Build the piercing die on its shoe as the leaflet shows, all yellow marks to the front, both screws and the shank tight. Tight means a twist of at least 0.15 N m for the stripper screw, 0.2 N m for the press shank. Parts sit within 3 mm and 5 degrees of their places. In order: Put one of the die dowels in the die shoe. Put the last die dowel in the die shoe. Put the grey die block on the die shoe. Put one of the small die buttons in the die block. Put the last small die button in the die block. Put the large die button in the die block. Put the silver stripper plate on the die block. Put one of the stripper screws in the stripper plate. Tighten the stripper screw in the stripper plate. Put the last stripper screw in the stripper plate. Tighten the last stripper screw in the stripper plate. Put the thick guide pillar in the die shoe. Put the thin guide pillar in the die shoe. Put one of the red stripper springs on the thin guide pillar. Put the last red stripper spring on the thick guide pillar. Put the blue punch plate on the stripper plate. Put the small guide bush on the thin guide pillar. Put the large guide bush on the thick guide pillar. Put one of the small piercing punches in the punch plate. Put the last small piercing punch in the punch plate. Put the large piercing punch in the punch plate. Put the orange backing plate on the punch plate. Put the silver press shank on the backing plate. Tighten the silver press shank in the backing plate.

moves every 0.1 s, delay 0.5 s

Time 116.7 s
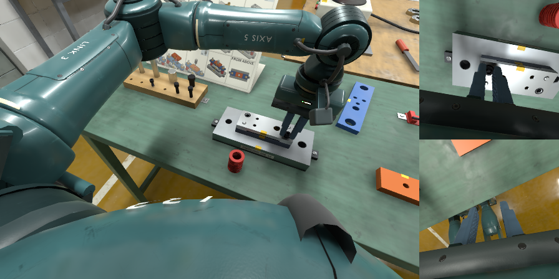C552 R587567266500600500578500438036e629530207 L543586319500600501422500563012e470534334 E524552

L502500497499558501500
L502500497499557501500
L502500497499557500500
L501500496499558500500
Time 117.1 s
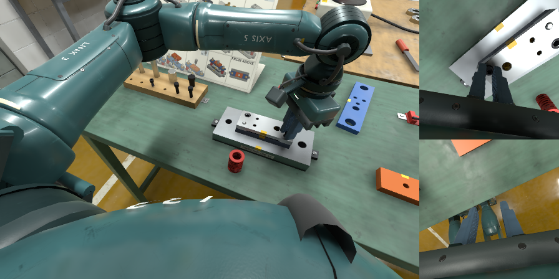C552 R587567266500600500578500438036e629530207 L543586319500600501497499600012e470534334 E524552

L501500496499557501500
L501500496499557501500
L501500496499558501500
L500500497499557502500
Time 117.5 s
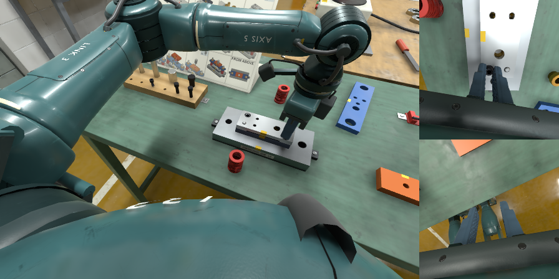C552 R587567266500600500578500438036e629530207 L543586319500600501574499567012e470535334 E524552

L500500498499557502500
L500500498499557501500
L500500498499557501500
L500500497499556501500
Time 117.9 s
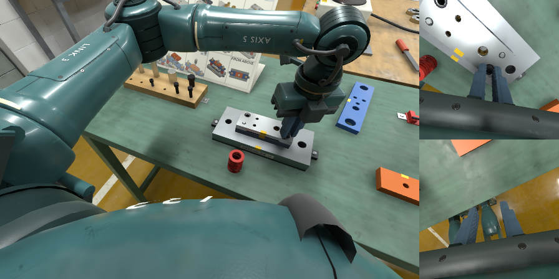C552 R587567266500600500578500438036e629530207 L543586319501600501599499486010e469535334 E524552

L500500497500546501500
L501500497500534501500
L501500497499519501500
L501500497499507500500
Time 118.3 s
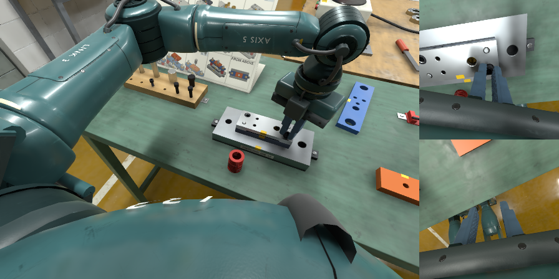C552 R587567266500600500578500438036e629530207 L543586319501600500553500415010e469535334 E524552

hold
hold
L500500500500500500500
hold
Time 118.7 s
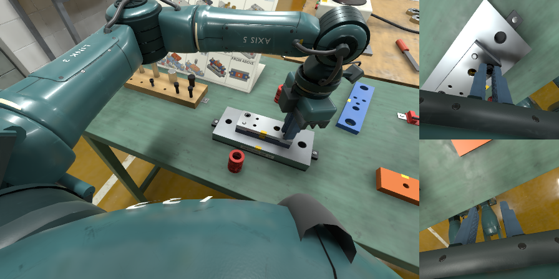C552 R587567266500600500578500438036e629530207 L543586319500600500504500400010e470535334 E524552

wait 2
L500500499500499500512
hold
L500500500500500500500
hold
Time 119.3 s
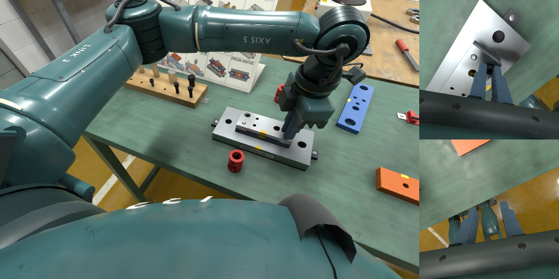C552 R587567266500600500578500438036e629530207 L543586319500600500502500400010e470535334 E524552

L500500500500495500500
L500500499500483500500
L501500498500469499500
L501500498500455499500
L500500499499446499500
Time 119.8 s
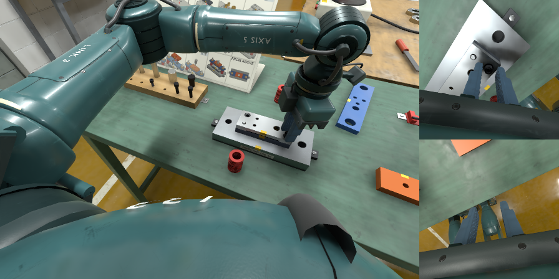C552 R587567266500600500578500438036e629530207 L543586319500600500502500400022e470535334 E524552

L500500500500444499500
L500500501500443499500
L500500500500443499500
L500500500500443499500
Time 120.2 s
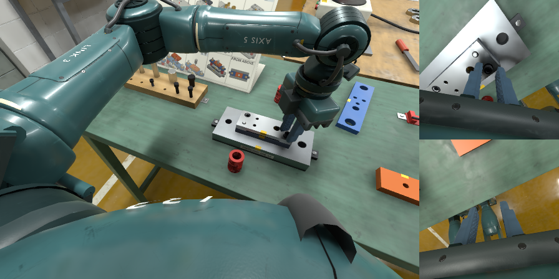C552 R587567266500600500578500438036e629530207 L543586319500600500536500407022e470535334 E524552

L500500500500443499500
L500500500500443499500
L500500500500443499500
L500500500500443499500
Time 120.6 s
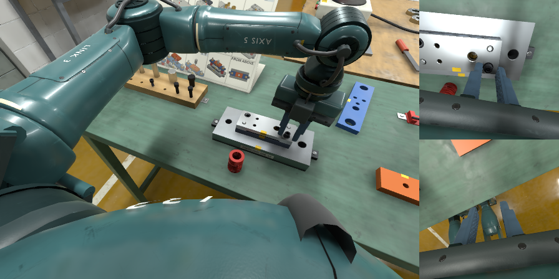C552 R587567267500600500578500438036e629530207 L543586319501600500594500467022e470535334 E524552

L500500500500443499500
L500500500500443499500
L500500500500443499500
L500500500500443499500
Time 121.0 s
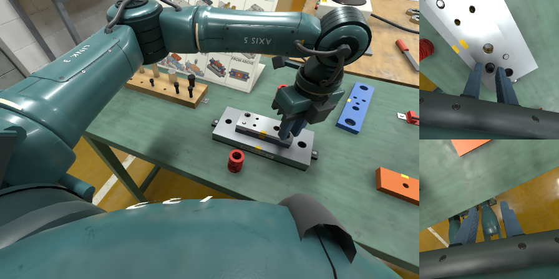C552 R587567266500600500578500438036e629530207 L543586319500600500586499551022e470535334 E524552

L500500500500443499500
L500500500500443499500e500497500
L500500500500443499500
L500500500500443499500
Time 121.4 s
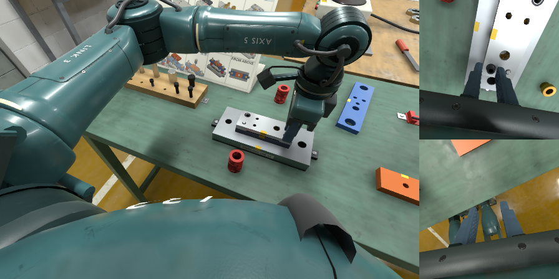C552 R587567266500600500578500438036e629530207 L543586319500600500517500599022e470536334 E524552

L500500500500444500500
L500499500500444500500
L500499499500443499500
L500500499500443499500
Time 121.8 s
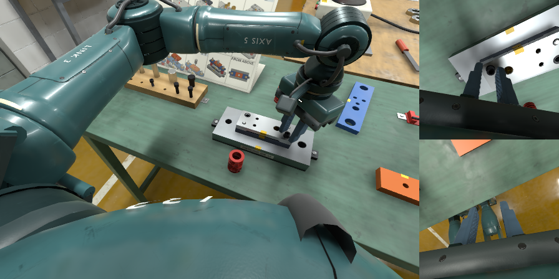C552 R587568267500600500578500438036e629530207 L543587319500600500435500576022e470535334 E524552

L500500500500443499500
L500500500500447499500
L500500500500457500500e499497500
L500500500500470500478
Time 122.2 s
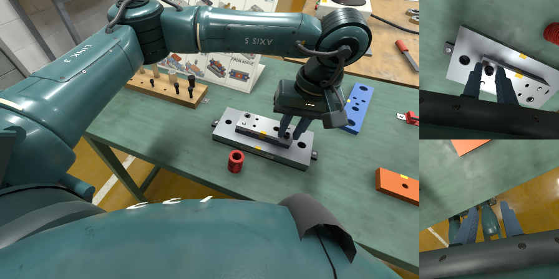C552 R587568266500600500578500438036e629530207 L543586319500600500400500501022e470535334 E524552

L500500500500486500500
L499500500500496500500
hold
hold
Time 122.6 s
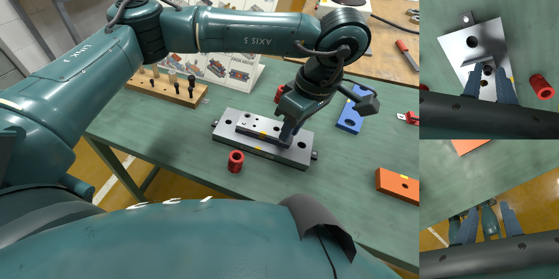C552 R587568266500600500578500438036e629531207 L543586318500600500431500427022e470535334 E524552

hold
L498500498500514501500
L498500498500529501500
L498500498500543501500
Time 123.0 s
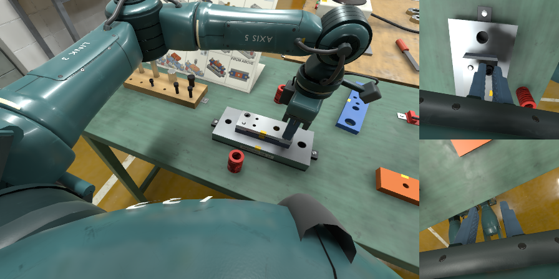C552 R587567266500600500578500438036e628530207 L543586319500600500447500415012e470534334 E524552

L498500498500553501500
L499500499500558502500
L499500499500559502500
L500500499499558501500
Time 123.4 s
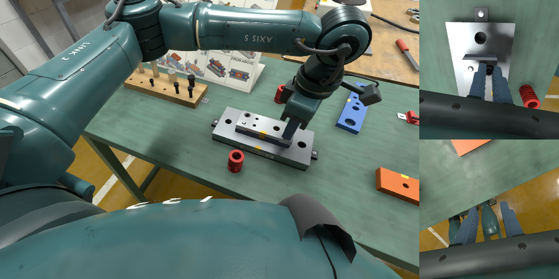C552 R587567266500600500578500438036e628530207 L543586319500600500431501427012e470534334 E524552

L500500499499557501500
L501500499500557501500
L501500499500558501500
L501500499500558501500
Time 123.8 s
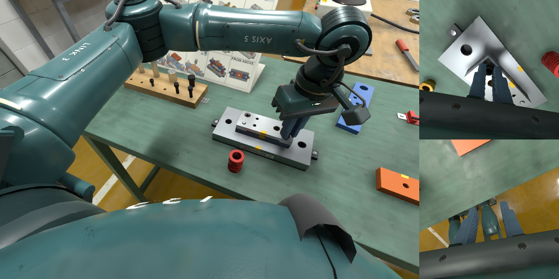C552 R587567266500600500578500438036e629530207 L543586319500600501400500502012e470534334 E524552

L502500498500557501500
L502500498500557501500
L502500498500557500500
L503500497499558500500
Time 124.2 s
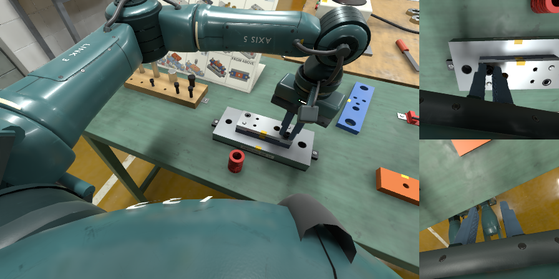C552 R587567266500600500578500438036e629530207 L543586319500600500437500578012e470535334 E524552

L503500497499558501500
L502500496499558501500
L502500496499557500500
L502500495499557500500
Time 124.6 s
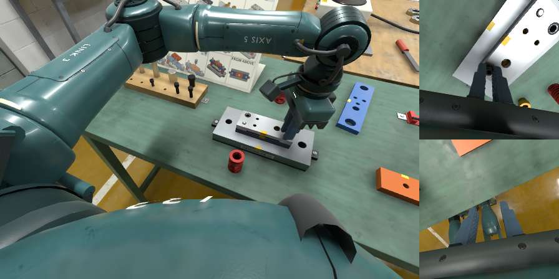C552 R587567266500600500578500438036e629530207 L543586319500600501519499598012e470535334 E524552

L501500495498558501500
L501500495498558501500
L500500496499557501500
L501500497499557501500
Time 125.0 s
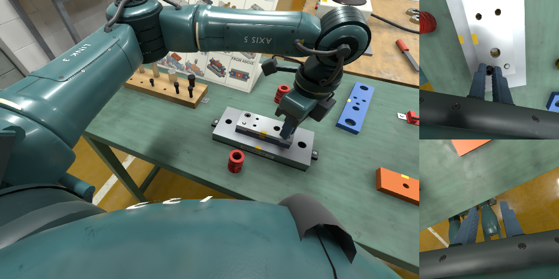C552 R587567266500600500578500438036e629530207 L543586320500600502587499549011e470535334 E524552

L500500497499558501500
L500500497499558501500
L500500497500555502500
L500500497500546502500
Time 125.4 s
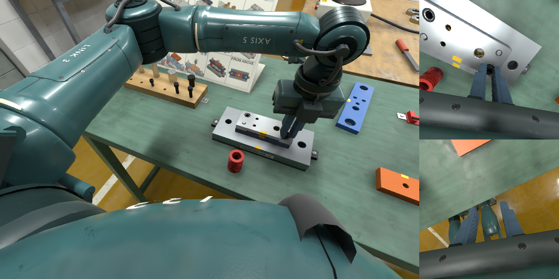C552 R587567266500600500578500438036e629530207 L543586319501600501594500465010e470535334 E524552

L500500497499535501500
L500500497499520501500
hold
hold
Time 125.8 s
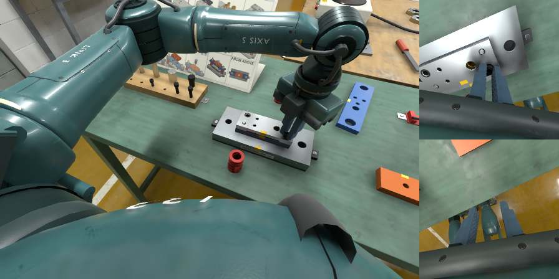C552 R587567266500600500578500438036e629530207 L543586319501600501535500406010e469536334 E524552

L500500500500500500500
hold
hold
hold
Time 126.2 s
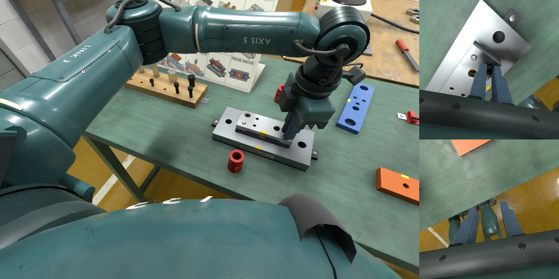C552 R587567266500600500578500438036e629530207 L543586319500600500502500400010e470536334 E524552

L500500499500500500513
hold
L500500500
hold
L500500500500499500500
L500500499500489500500
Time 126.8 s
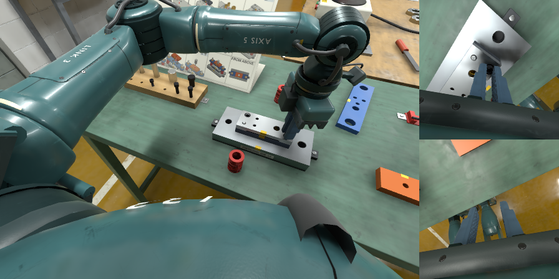C552 R587567266500600500578500438036e629530207 L543586319500600500501500400011e470536334 E524552

L500500498499476500500
L500500498499462499500
L500500499500450499500
L500500500500445499500
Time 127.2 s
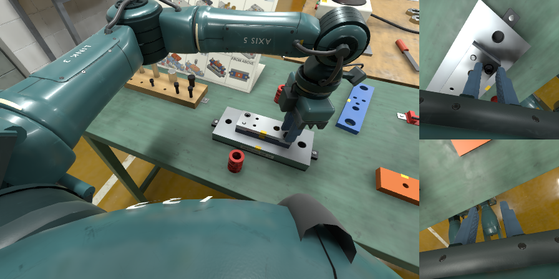C552 R587567266500600500578500438036e629530207 L543586319500600500502500400023e470536334 E524552

L500500500500444499500
L500500500500444499500
L500500500500444499500
L500500500500443499500
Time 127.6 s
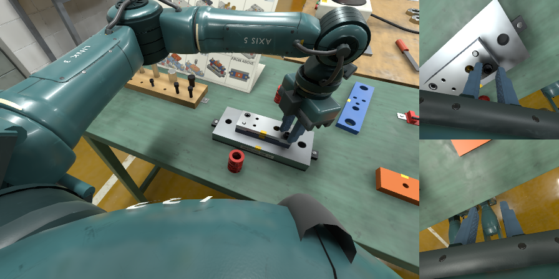C552 R587567266500600500578500438036e629530207 L543586319501600500545499411023e470536334 E524552

L500500500500443499500
L500500500500444499500
L500500500500444499500
L500500500500444499500
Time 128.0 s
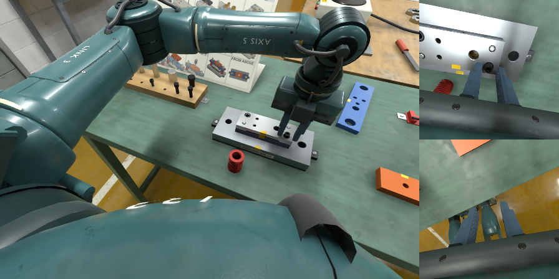C552 R587567266500600500578500438036e629530207 L543586319501600500597499475023e470536334 E524552

L500500500500444499500
L500500500500443499500
L500500500500443499500
L500500500500444499500
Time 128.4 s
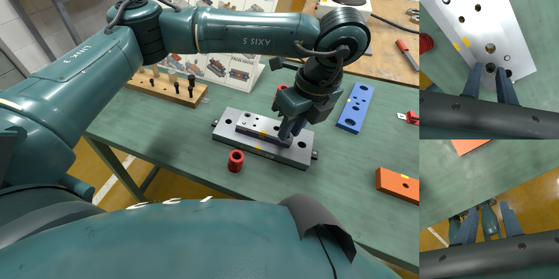C552 R587567266500600500578500438036e629530207 L543586319501600501582499557023e470536334 E524552

L500501500500444499500
L500500500500444499500
L500500500500444499500
L500500500500444499500e500497500
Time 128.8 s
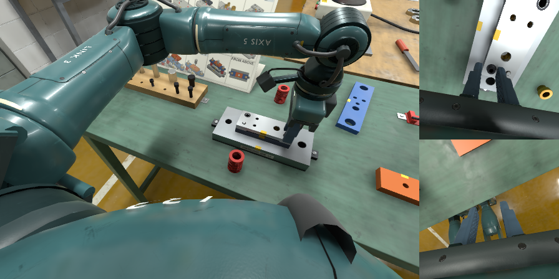C552 R587567266500600500578500438036e629530207 L543586318500600501510499599023e470536334 E524552

L500500500500444499500
L500500500500444499500
L500500500500444500500
L500500500500452500500
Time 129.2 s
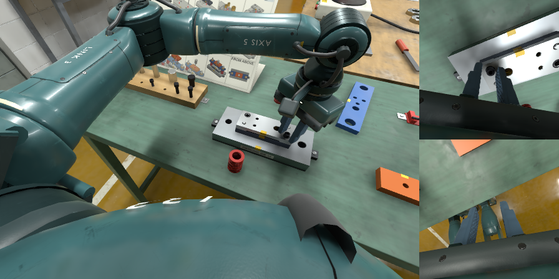C552 R587567266500600500578500438036e629530207 L543586319500600501432500573023e470536334 E524552

L500500500500464499477
L500500500500479499500
L500500500500492500500
hold
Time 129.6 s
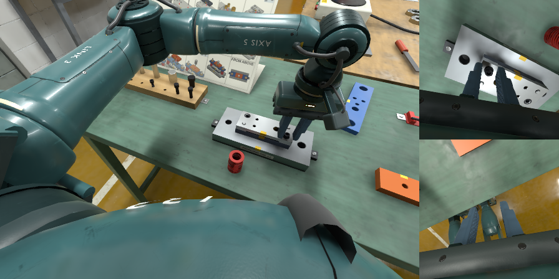C552 R587568267500600500578500438036e629530207 L543587318500600500400500496023e470536334 E524552

hold
hold
L499500499500514501500
L499500499500529501500
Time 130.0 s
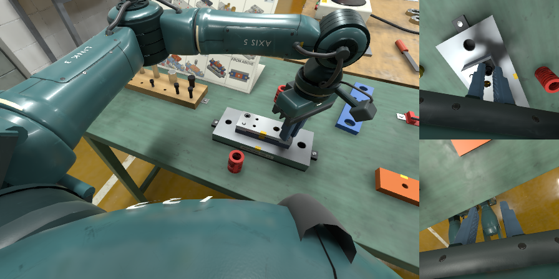C552 R587568266500600500578500438036e628530207 L543587319500600500412500452011e470536334 E524552

L499500499500542501500
L499500499500552501500
L500500499500557502500
L500500499500557502500
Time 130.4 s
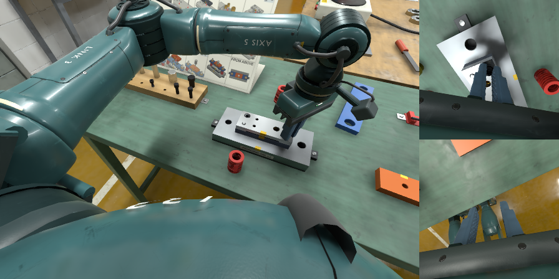C552 R587568266500600500578500438036e629530207 L543587319500600500409500458010e470536334 E524552

L501500499499557501500
L501500499499557501500
L502500499499557501500
L502500498499555500500
